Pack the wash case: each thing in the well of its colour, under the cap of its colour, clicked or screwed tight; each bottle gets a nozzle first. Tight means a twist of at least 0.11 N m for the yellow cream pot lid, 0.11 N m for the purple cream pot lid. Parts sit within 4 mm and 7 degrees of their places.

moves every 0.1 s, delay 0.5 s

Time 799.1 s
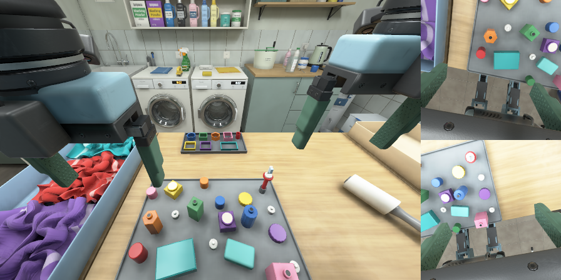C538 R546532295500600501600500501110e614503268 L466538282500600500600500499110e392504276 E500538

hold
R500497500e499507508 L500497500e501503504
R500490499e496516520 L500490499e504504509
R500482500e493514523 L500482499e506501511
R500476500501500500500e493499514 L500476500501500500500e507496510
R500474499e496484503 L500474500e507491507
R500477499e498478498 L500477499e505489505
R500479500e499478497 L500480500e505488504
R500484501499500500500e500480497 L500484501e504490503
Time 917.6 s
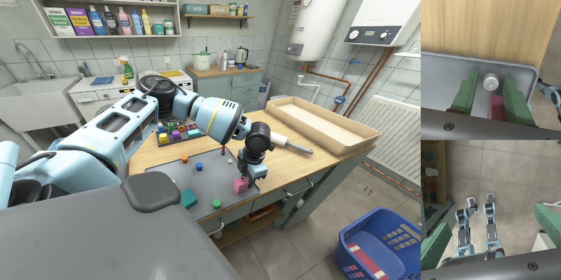C538 R581533243500600500569500427110e609514182 L534614335501600499531499405033e461536351 E547538

hold
L500500500500500500492
hold
hold
L500492500
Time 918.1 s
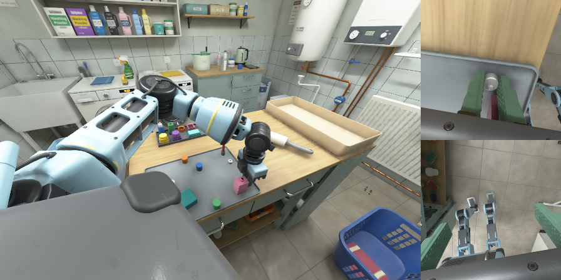C538 R581533243500600500569500427110e609514182 L534614335501600499531499405018e461536351 E547538

L499482500
L499467502e494482499
L495456505e489478498
L481457518e475483500
L465467532e458492502
L457476541e451499501
L455485543500500501500e455503499
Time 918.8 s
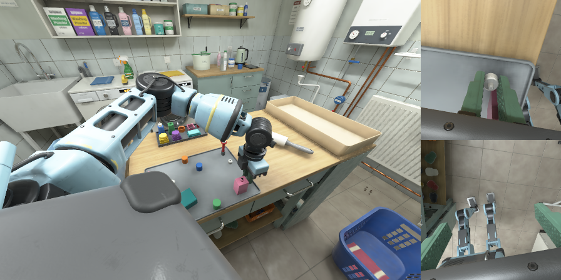C538 R581533243500600500569500427110e609514182 L533608335501600499531499405018e460535351 E547538

L454490543e456504496
L454491544
L453495543
L453494545
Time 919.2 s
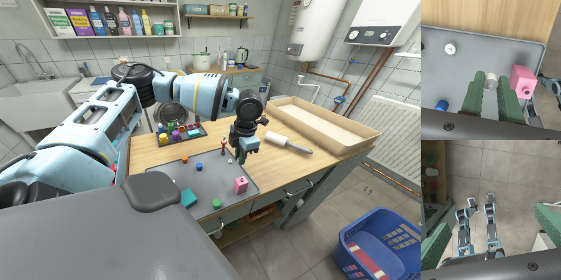C538 R581533243501600500569500427110e610515182 L523592345502600499530499405018e448528352 E547538

L453498545
L453499544e476506492
L453500544e481503493
L454501544
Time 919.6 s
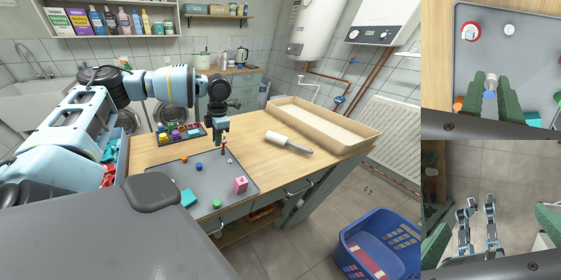C538 R580533243500600500569500427110e609514182 L503586364501600499530499405018e428530350 E547538

L453503544
L453505544
L454506543
L457508541
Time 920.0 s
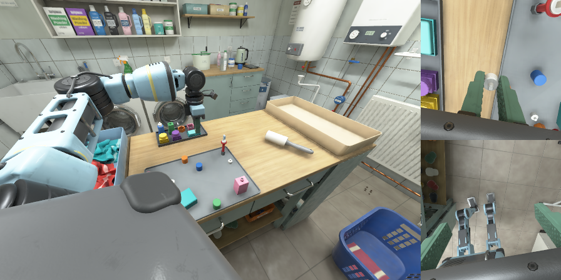C538 R581533243500600500569500427110e609514182 L482585384502600499530499405018e415534346 E547538

L463511535
L471512528e513499504
L482512519
L492510511
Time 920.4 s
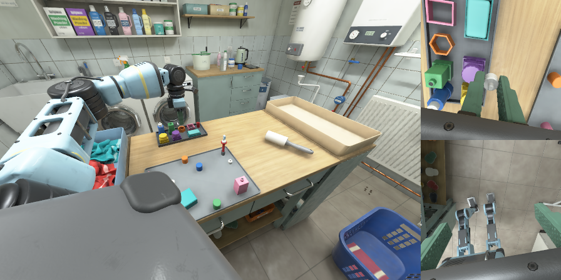C538 R581533243500600500569500427110e609514182 L461587404502600499530499405018e410537345 E547538

L497507504
hold
hold
hold
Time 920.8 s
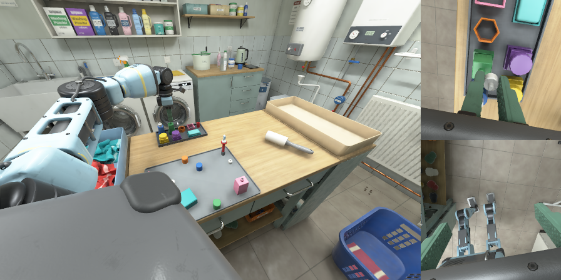C538 R581533243501600500569500427110e609514182 L446592418502600500530499405018e414537346 E547538

hold
L501503500
L501505500
L501508500
L500510500
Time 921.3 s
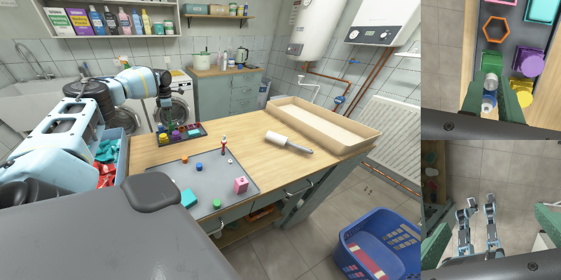C538 R581533243500600500569500427110e609514182 L445594419502600500530500405018e416538347 E547538

L500508500
L500505500
hold
hold
hold
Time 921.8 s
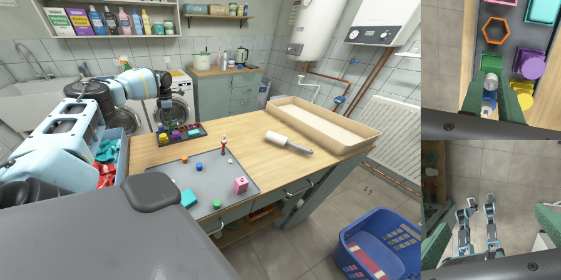C538 R581533243500600500569500427110e609514182 L445596419502600500530500405018e416539347 E547538

L500501500500500500523
hold
hold
hold
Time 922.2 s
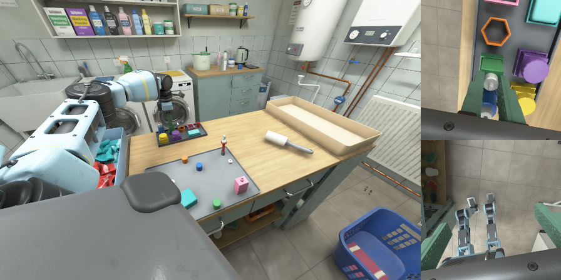C538 R581533243500600500569500427110e609514182 L445598420502600500530500405018e416539348 E547538

L500496499
L501490499
L505481493
L512472482
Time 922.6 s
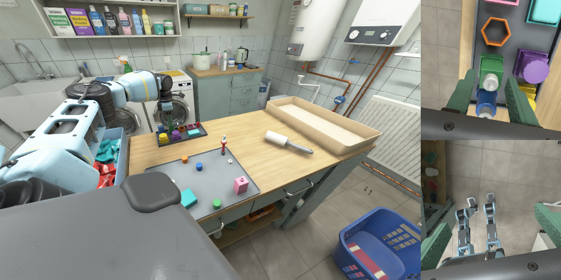C538 R581533243500600500569500427110e609514182 L445599419502600500530500405041e416539347 E547538

L519472469
L527482458
L532493451
L533501449
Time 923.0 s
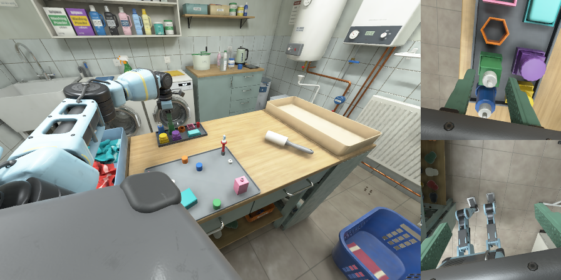C538 R581533243500600500569500427110e609514182 L446596419502600500530500405041e416539347 E547538

L533508449e491503495
L533513448e496501497
L533516449e499501499
L533519449e504501501
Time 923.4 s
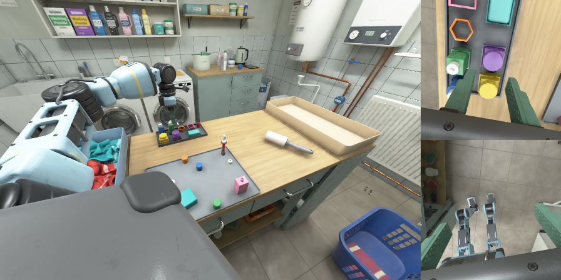C538 R581533243500600500569500427110e610514182 L455586404502600501530500405041e407538344 E547538

L531521451e508500504
L529522454e513498505
L525522460e514497507
L520520469
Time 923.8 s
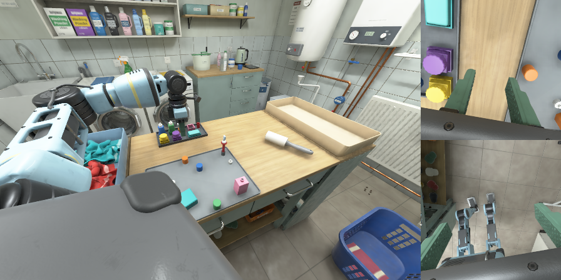C538 R581534243501600500569500427110e610514182 L469590381501600501530500405041e403540341 E547538

L513518479
L508513488
L504508494
hold
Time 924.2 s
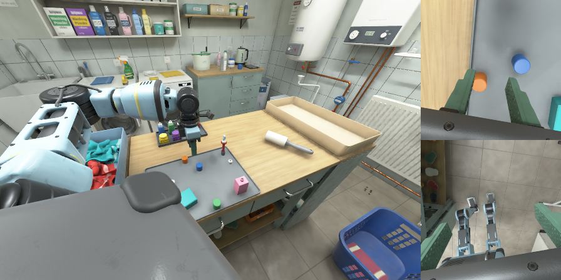C538 R581533243500600500569500427110e609514182 L482598361501600501530500405041e405540343 E547538

hold
hold
L500507500
L499514500499500500500
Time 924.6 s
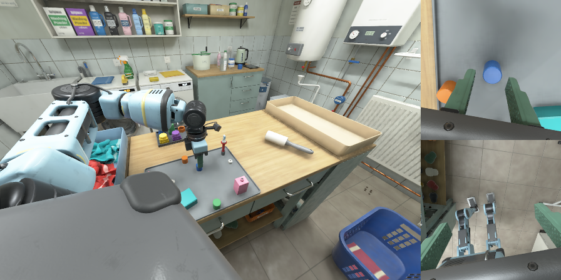C538 R581533243500600500569500427110e609514182 L487605352501600500530500405041e410539345 E547538

L499515500
L500513500
L500508500
hold
hold
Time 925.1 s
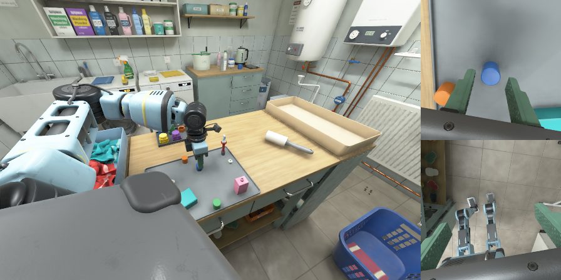C538 R581533243501600500569500427110e609514182 L487606352501600500531499405041e411539345 E547538

L500500500500500500460
hold
hold
hold
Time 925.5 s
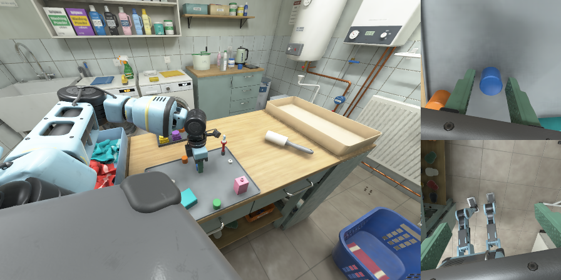C538 R581533243500600500569500427110e609514182 L487612352501600499531498405041e411541346 E547538

hold
hold
L499493501
L497485504
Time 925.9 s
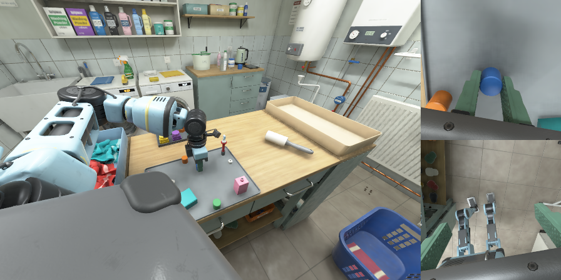C538 R581533243500600500569500427110e609514182 L487612352501600499531499405026e411541346 E547538

L489476513
L479471524
L470472533
L465475539501500500500
L462479543
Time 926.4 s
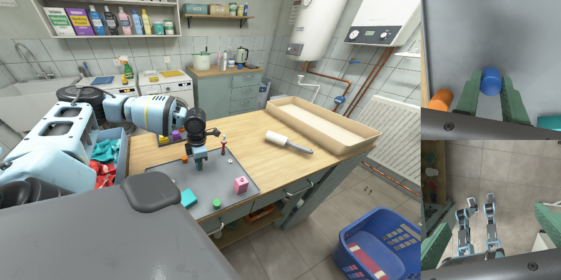C538 R581533243500600500569500427110e609514182 L487610353501600499530499405026e411541345 E547538

L460483544
L460487544
L460489545
L459491546
